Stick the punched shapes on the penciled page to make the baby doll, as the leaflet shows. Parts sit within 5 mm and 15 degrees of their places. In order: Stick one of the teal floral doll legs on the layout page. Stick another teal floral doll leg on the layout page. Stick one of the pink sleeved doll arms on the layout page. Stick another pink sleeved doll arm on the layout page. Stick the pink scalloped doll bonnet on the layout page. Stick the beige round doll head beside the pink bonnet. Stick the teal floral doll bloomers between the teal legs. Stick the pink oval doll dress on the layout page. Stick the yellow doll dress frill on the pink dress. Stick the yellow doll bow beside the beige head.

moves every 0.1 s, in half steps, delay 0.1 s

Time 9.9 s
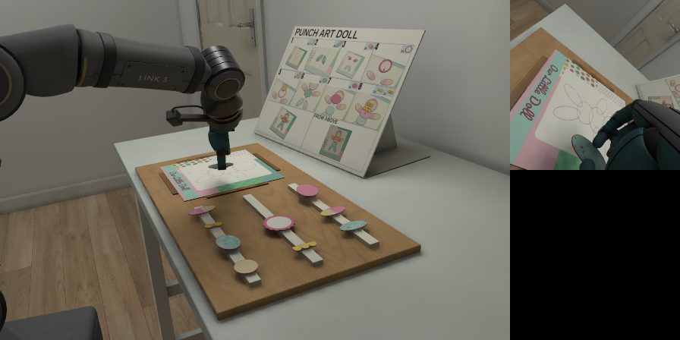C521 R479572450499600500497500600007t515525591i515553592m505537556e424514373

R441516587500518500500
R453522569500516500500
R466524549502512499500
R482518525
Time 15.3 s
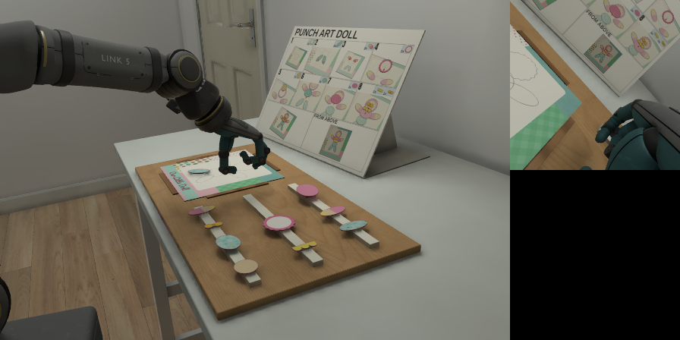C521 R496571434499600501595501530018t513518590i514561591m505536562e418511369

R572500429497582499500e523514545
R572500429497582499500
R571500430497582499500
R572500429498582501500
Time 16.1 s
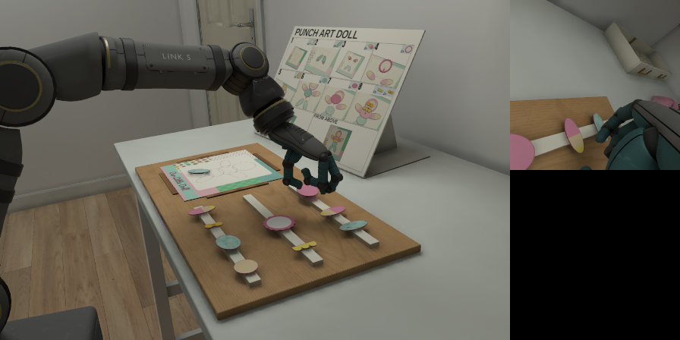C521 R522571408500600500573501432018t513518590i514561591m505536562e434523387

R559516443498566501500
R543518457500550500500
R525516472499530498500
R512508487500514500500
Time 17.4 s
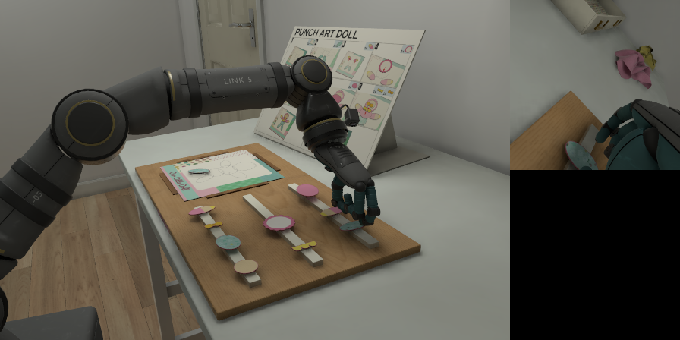C521 R533579397501600500540500408018t513518590i514561591m505536562e447534390

R499512498
R501508497
hold
hold
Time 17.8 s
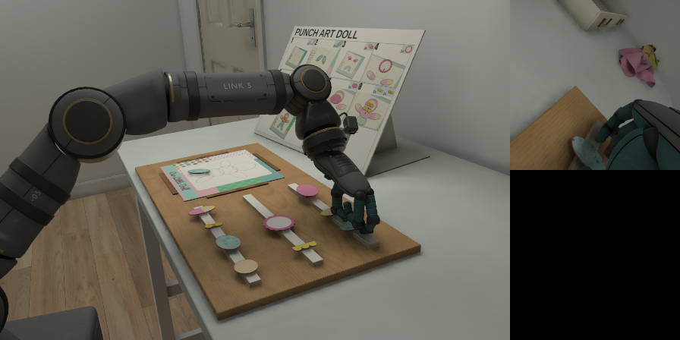C521 R533581397500600500541500409018t513518590i514561591m505536562e446534391

R500500500
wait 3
Rt500502500i500497500
Rt501505500i501495500
hold
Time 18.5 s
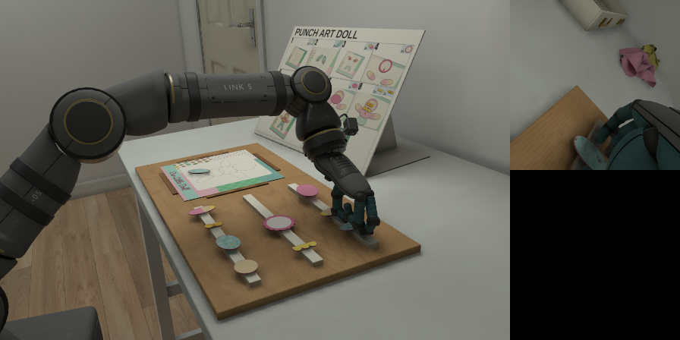C521 R533581397500600500541500409015t514519590i514559591m505536562e446534391

Ri501495500
Ri500495500
Rt500501500i500495500
Rt500498500i499500500
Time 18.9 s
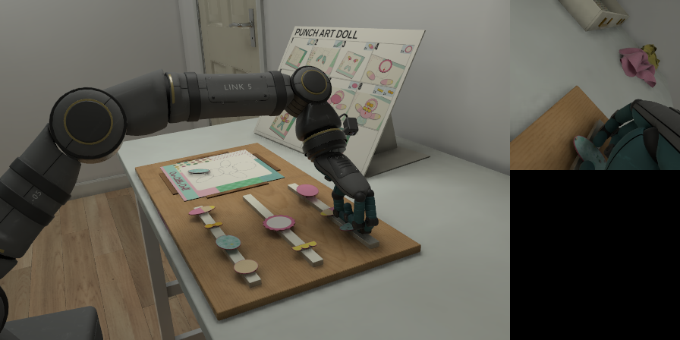C521 R533581397500600500541500409011t514522590i515554592m505536562e446534391

Rt500500499i500498499m500500499
Rt500502499i501497498m500500497
R499496498
R499492498t500503500i500496499m500500497
R499486498i500496499m500500497
R500480500t500503499
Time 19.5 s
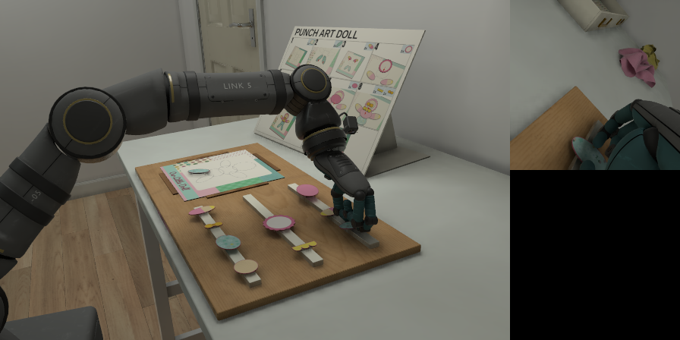C521 R532580397500600500541500409009t514523591i515553591m505537558e446534390

R494472507500498500500m500500497
R485466515500496500500
R465466532500492500500
R449470549500488500500
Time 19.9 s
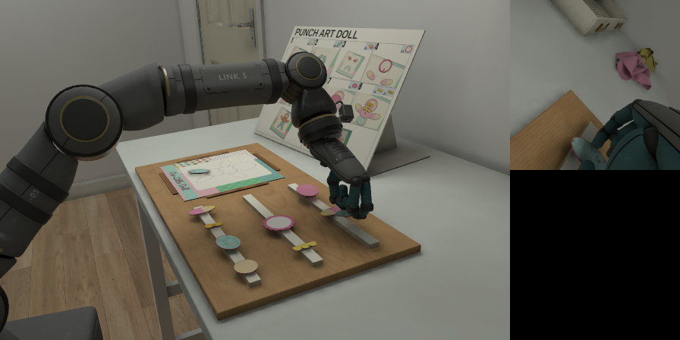C521 R530574400500600500543500410008t514524591i515553591m505537556e444532390

R431478569500484500500
R418486584500480500500
R409494589500478500500
R406498593500476500500
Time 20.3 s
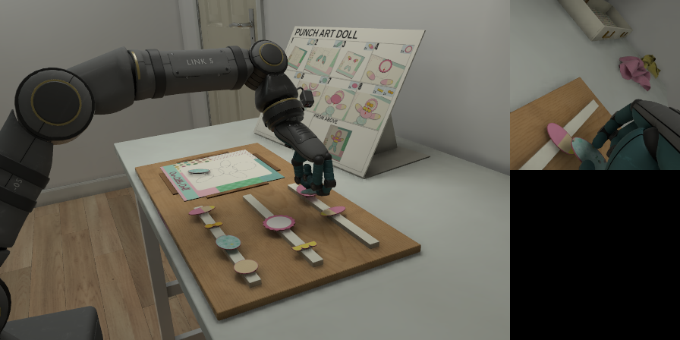C521 R515571414501600500553499415008t514524591i515553591m505537555e433526392

R406500593501478502500
R408500592499478503500t500504498i501495498m500501498
R408502592499478503500
R408500592500476500500
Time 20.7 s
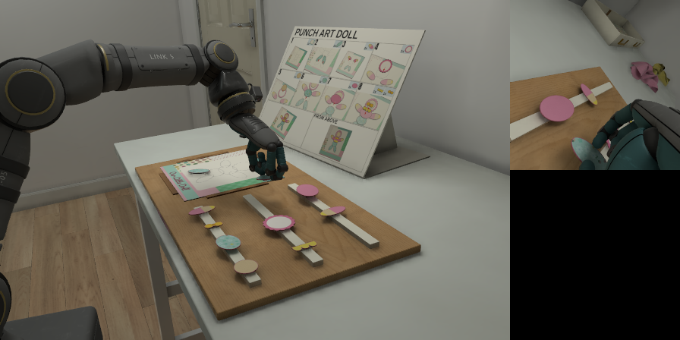C521 R498571432501600499565499424009t514524591i515553592m505537554e424523393

R408502592500476500500
R407504590500478500500
R411512589501480502500
R417516582501480502500
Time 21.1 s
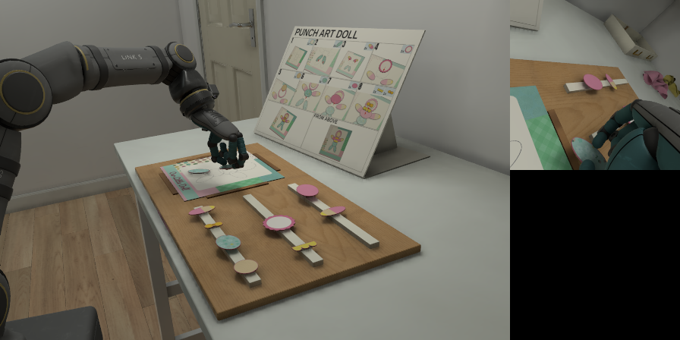C521 R481572449501600500575499434009t514524591i515553592m505538554e418524397

R436524565501484502500
R455526544500488500500
R478518524
R490508508
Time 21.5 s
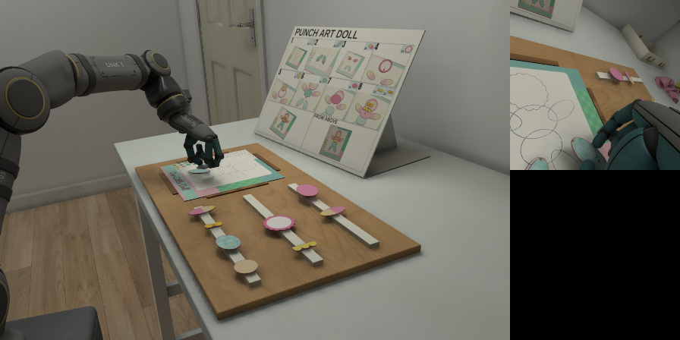C521 R471577459501600499581499441009t514524591i515553592m505538554e416527401

hold
hold
hold
R504508498503500501500
R504518498t500502498i500496499
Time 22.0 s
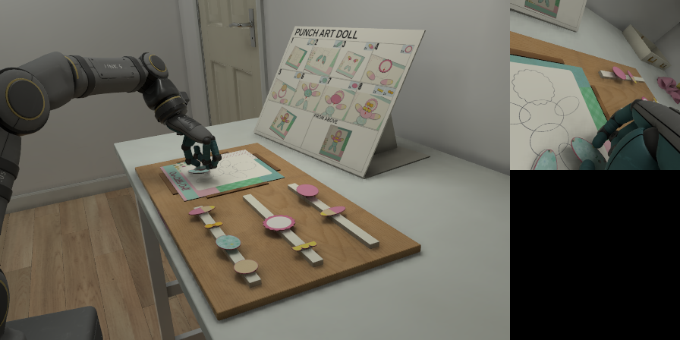C521 R471578459501600500581500441009t514524591i515553592m505538554e416527401

R504522498i500497499
R502522499501500502500t500502499m500500501
R502518499t500501499
R502512499m500500502
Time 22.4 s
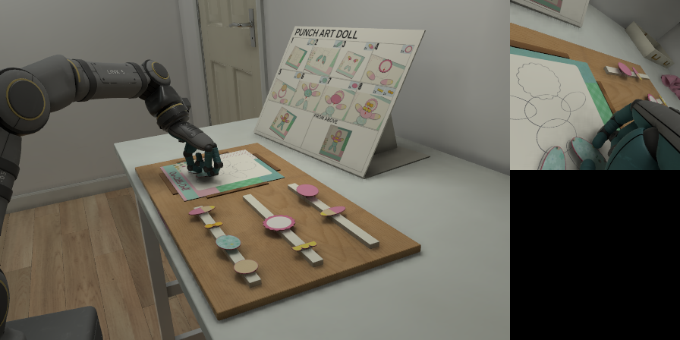C521 R471581459500600500581500441008t515524590i515553592m505537554e416527401

R502506499
R502506499
Rm500499501
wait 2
Rt500501500i500499500
Rt500500501i500499500m500501499
Rt500499500i500501500
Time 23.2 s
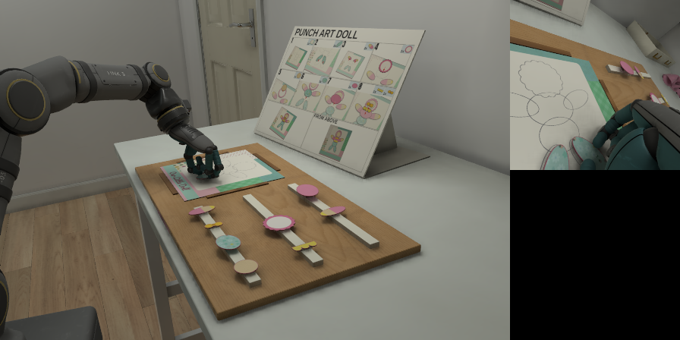C521 R471582459500600501581500441008t515524590i515554591m505537556e416527401

Rt500498500i500502500
Rt500496501i500503500
Rt499496501i499504500
Rt499494501i499507501m500499503
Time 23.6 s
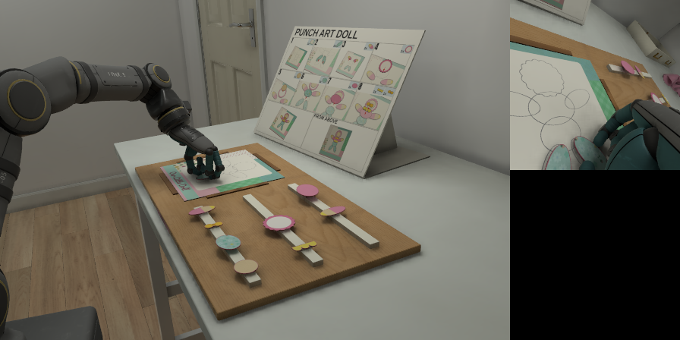C521 R471583459500600501581501441013t514521590i515556591m505538555e416527401

Rt499497500m500499504
Rt500498500i499506501m500500505
R501500497m500500504
R501496497m500500503
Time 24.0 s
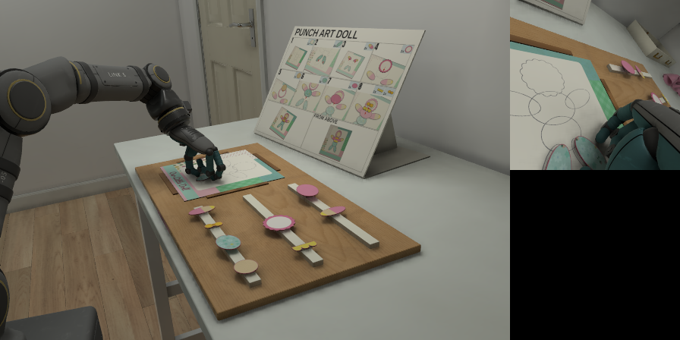C521 R471582459500600501581501441019t514518590i514562591m505537560e416527401

R501488497
R493484505502500504500
R482486514506500510500i500499500
R477492518509500511500i500498499
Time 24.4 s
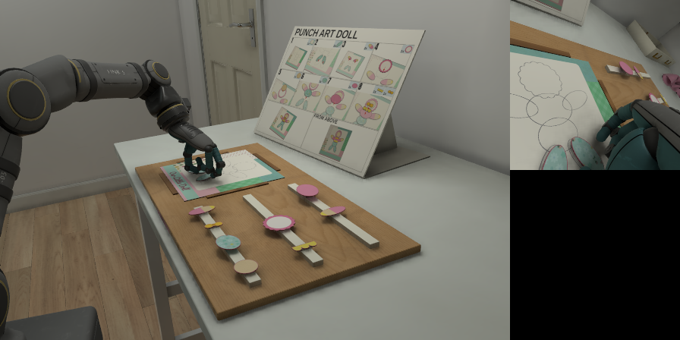C521 R470580460497600502581503441020t514517590i513563592m505537562e416527401

R482498514
R490504508i500499500
R494510502
R500510500
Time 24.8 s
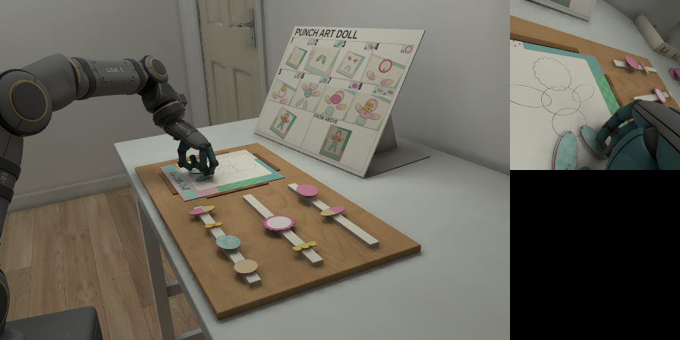C521 R467581462494600505580507441019t514517590i514562592m505537562e416528401

hold
R502498499
R499486498
R501474493
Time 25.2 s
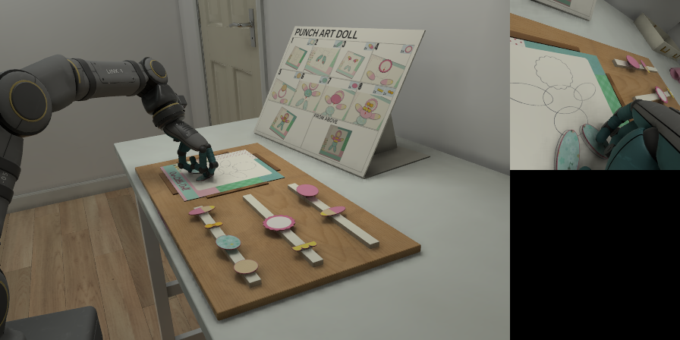C521 R467580462494600505580507441019t514517590i514562592m505537562e416528401

R502460484499504498500
R507458469496508495500
R509462449495516493500
R515472425493522494500
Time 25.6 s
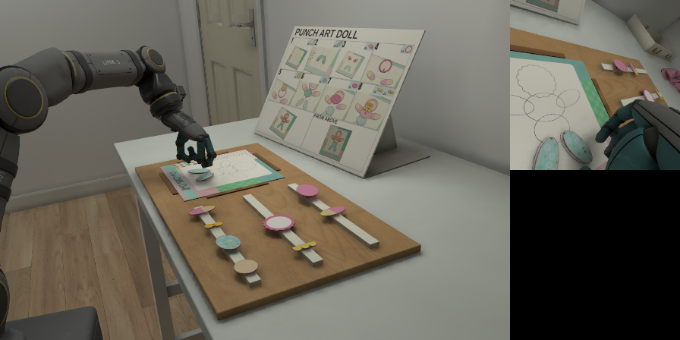C521 R468573456498600503576504436019t514517590i514562592m505537562e415525398

R516482403494528496500
R519492388495532498500
R519500384497534499500
R522506385497534499500
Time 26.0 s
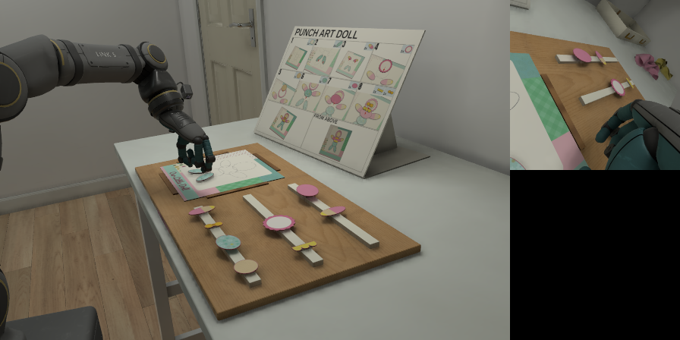C521 R471572439500600501564501423019t514517590i514562592m505537562e414518388

R522510389500534500500
R517512404500530500500
R513516426498522501500
R507514454498514501500
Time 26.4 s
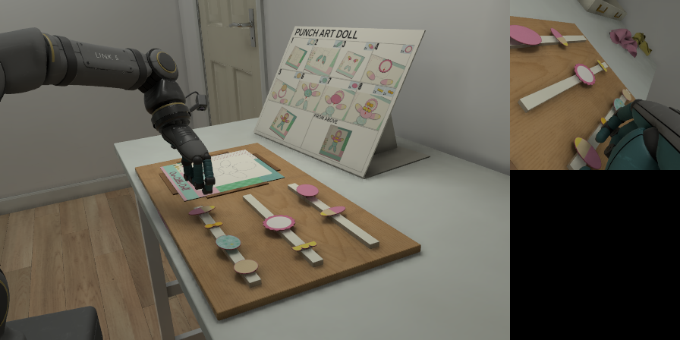C521 R474574421500600501549501413019t514517590i514562592m505537562e415514378

hold
R503502492
hold
hold
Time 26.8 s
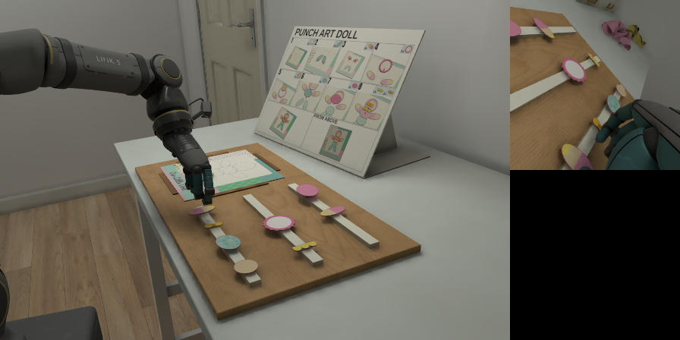C521 R475575418500600501546501411019t514517590i514562592m505537562e415513377

hold
R499508498500498500500
R497518499
R497524499500498500500
R499522498498498501500
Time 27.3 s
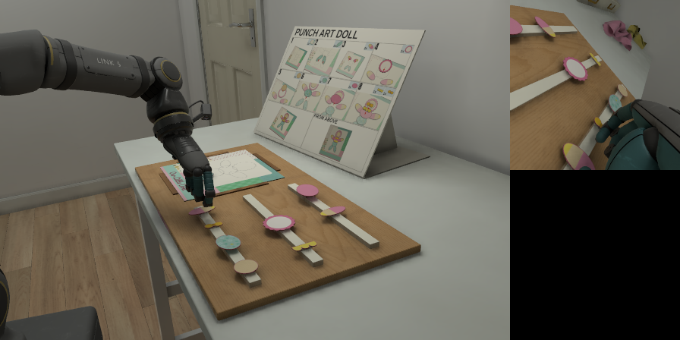C521 R474577418500600501547501412019t514517590i514562592m505537562e415513378

R499518498
R499512498
R499508498
R501506497
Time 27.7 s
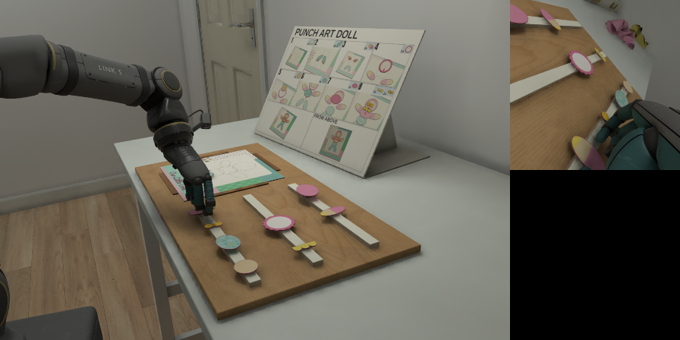C521 R474580418500600500548500412019t514517590i514562592m505537562e415514378

hold
R502500499
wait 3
Rt500505500i500495500
hold
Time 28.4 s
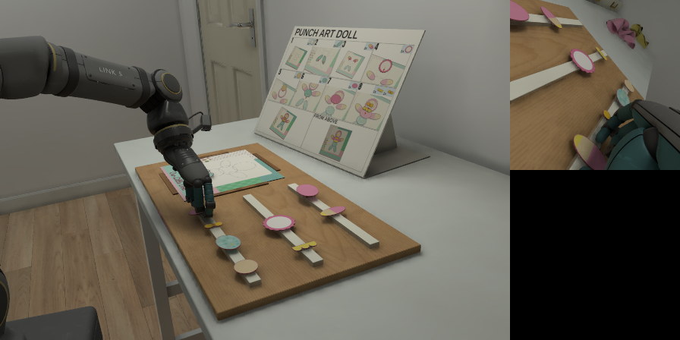C521 R474581418500600500548500412019t514518590i514561592m505537562e415514378

Ri501495500
Ri501495500
Ri501495500
Rt500502500i500495500
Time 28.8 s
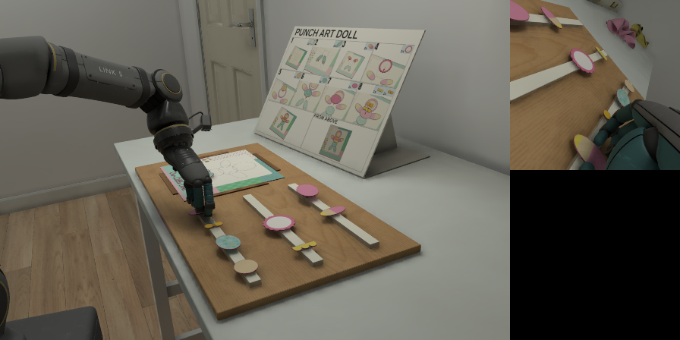C521 R474581418500600500548500412011t514522590i515555592m505537562e415514378

Rt501503500i500501500
Rt501502500
Rt500501499i500497498
Rt500502499i501493498m500500498
Rm500500497
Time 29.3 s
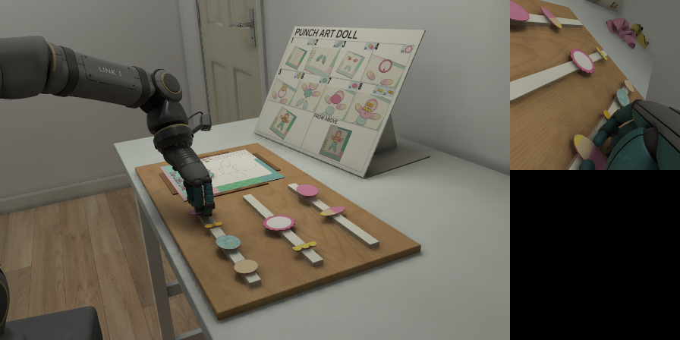C521 R474581418500600500548500412009t514524590i515554591m505537562e415514378

R502496499i501495499
R500492500m500500497
R500484500
R502476504500496500500t500504498i500495498m500500497
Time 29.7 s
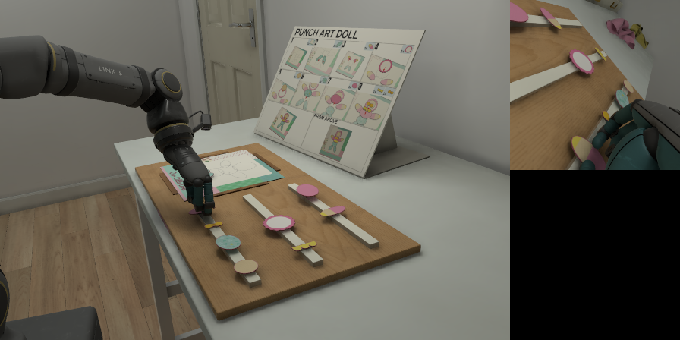C521 R474580418500600500548500412008t514523591i515552592m505537558e415513378

R503468512500492500500
R505464533500482500500
R508468555500470500500
R510474582500454500500
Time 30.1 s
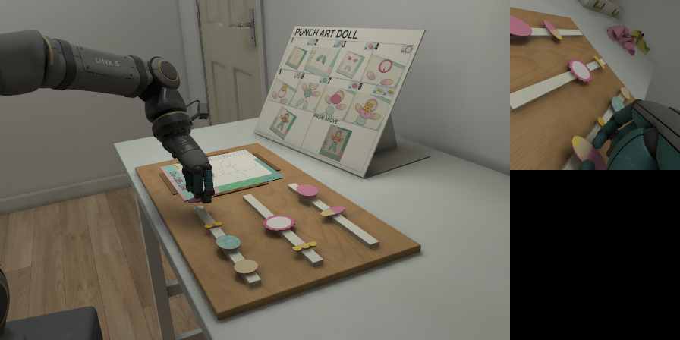C521 R474574422500600500554500416008t514524591i515552592m505537556e415514379

R512484603500442500500
R512490618502434499500e497522551
R514496624502432499500
R514500628502430499500
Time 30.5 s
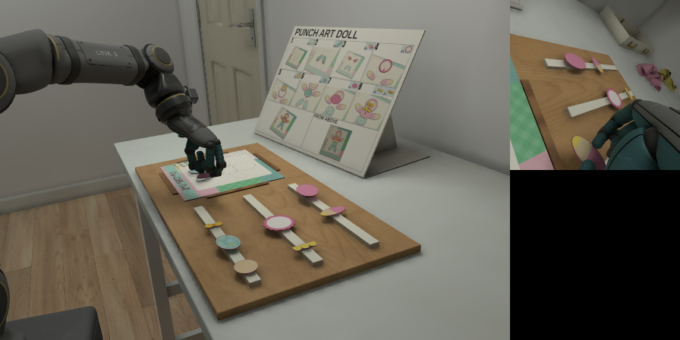C521 R476571441499600499581500441008t514524591i515552592m505537556e415518388

R516504628502430499500
R514508624502432499500
R514514618502434499500
R512520603502442499500
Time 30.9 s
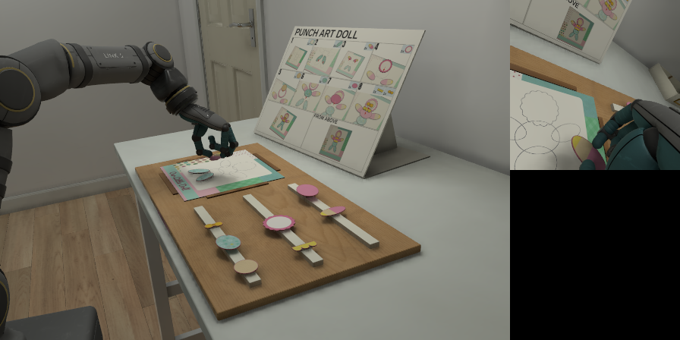C521 R479572464500600499598500480008t514524591i515552592m505537556e418525398

R510524578502456499500
R507522549504472500500
hold
R503504507
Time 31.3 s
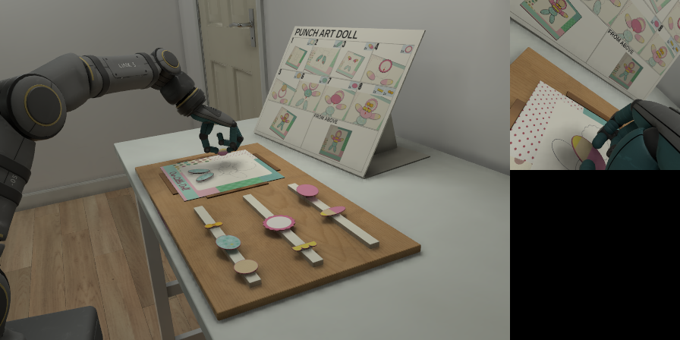C521 R480576478500600499600500506008t514524590i515552592m505537556e421530402

hold
hold
hold
R501508497i501495498m500501499
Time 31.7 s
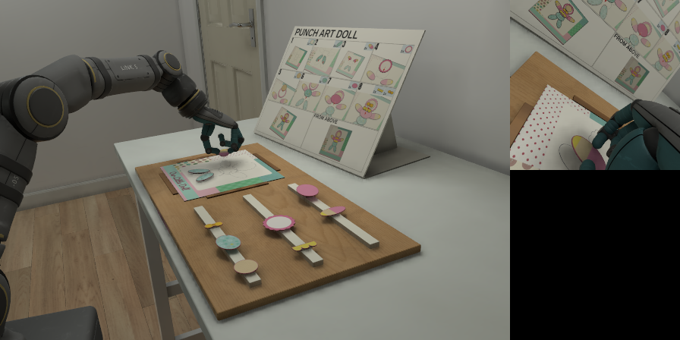C521 R480577478500600500600500507008t514524590i515552592m505537556e421530402

R501518497
R501524497t500503499i501496499
R501522497
R502516499t500502499
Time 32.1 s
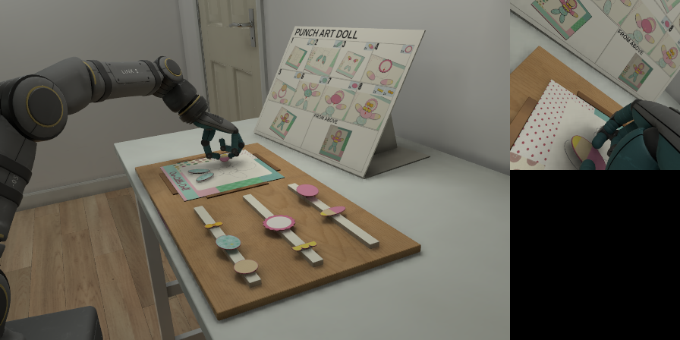C521 R480580478500600500600500507008t514524591i515552592m505538555e421530402

R501512497m500499501
R501508497
R501504497
R502504499m500500501
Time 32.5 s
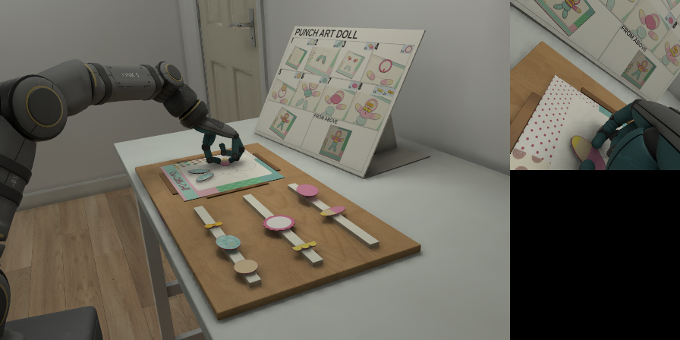C521 R480582478500600501600500507008t514524591i515552592m505537556e420530403

Ri500497499
R502504499498500501500
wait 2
Rt500501499
Ri500499500
Rt500499500i500501500
Rt500498500i500502500
Rt500497500i500503500
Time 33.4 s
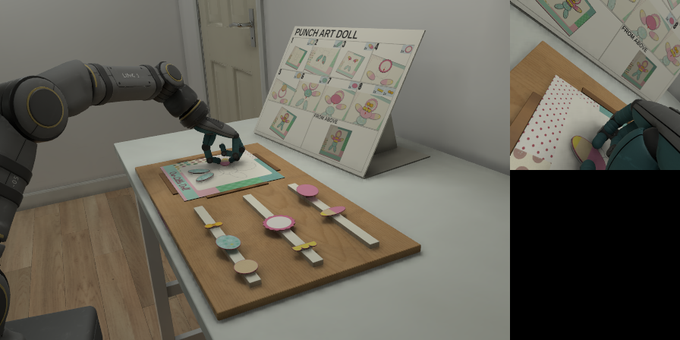C521 R480582478500600500600500507008t514524590i515552591m505537557e421530403

R501502497t500497501i500504501
Rt499493501i499507500m500500501
Rt499493501i499508500m500500503
Rt500497500i499508500m500500504
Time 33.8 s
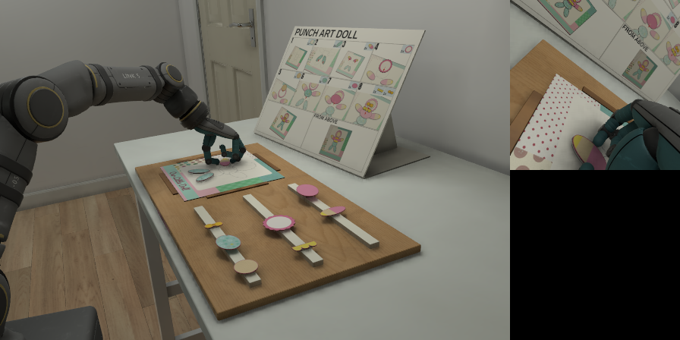C521 R480582478500600500600500507015t514519591i515557591m505537557e421530403

Ri499506500m500500504
R502498499m500500503
R502492499i499502500
R499484498i499500500
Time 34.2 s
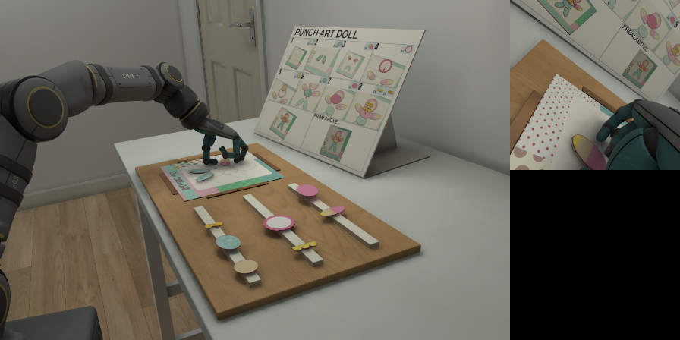C521 R480582478500600500600500507021t514517591i514564591m505537562e421530403

R484484498500500506500i500498500
R469488498499500513500i500497500
R469496498499500513500
R478502498
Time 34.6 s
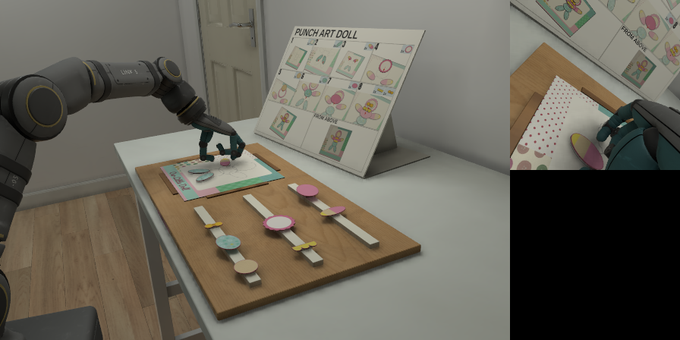C521 R477580478495600499600505507020t514517591i514562591m505537562e420529402

R491506499
R497508499
R501508497
R501502497
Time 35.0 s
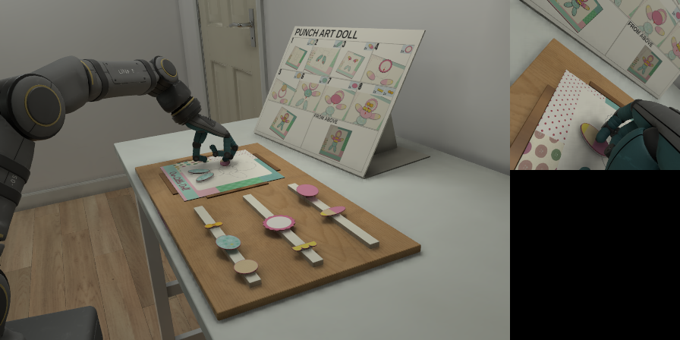C521 R475581478493600499600507507019t514517591i514561591m505537562e420529402

R501492497
R501480497
R507466491501504497500
R514458481500510496500
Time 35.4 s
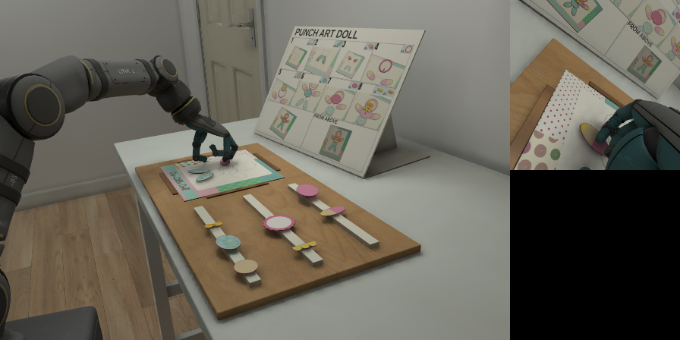C521 R475579478493600499600507507019t514517591i514561591m505537562e420529402

R530458462500518494500
R544466443499528492500
R561476421499538492500
R572486406500544494500
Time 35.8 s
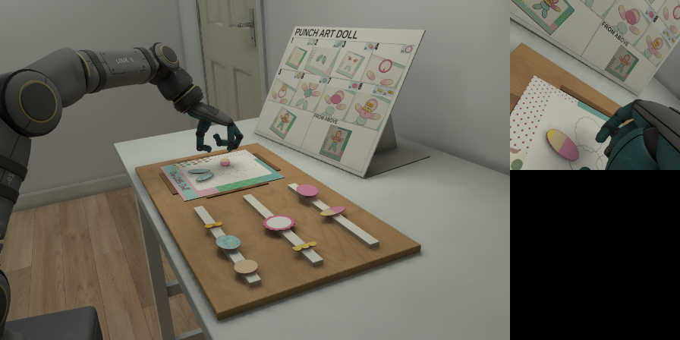C521 R481572471498600500600502493019t514517591i514561591m505537562e420526399

R579492398500548496500
R580498396499550498500
R580498396499550498500
R580498396500550500500
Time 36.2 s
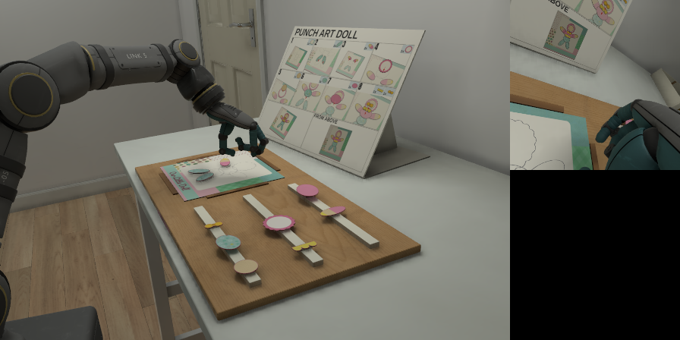C521 R495571452500600500593500464019t514517591i514561591m505537562e424524395

R580498396500550500500
R580500396498550501500
R582502395498550501500
R580504396500550500500
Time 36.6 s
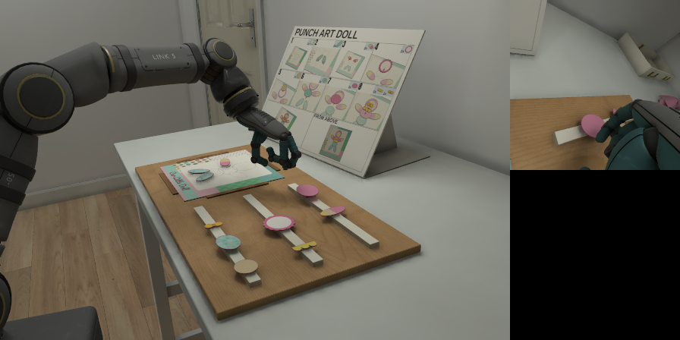C521 R510571433500600500577500436019t514517591i514561591m505537562e431527395

R577506399500548500500
R572510408499546498500
R558514424499536498500
R541516446500526500500
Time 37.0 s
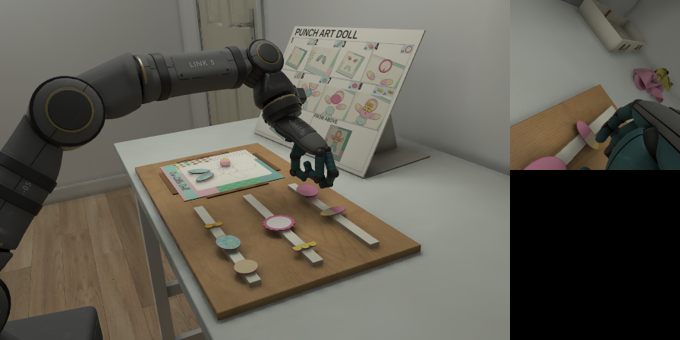C521 R524573415500600500554500416019t514517591i514561591m505537562e442533394

R520510470
R510506487
hold
hold
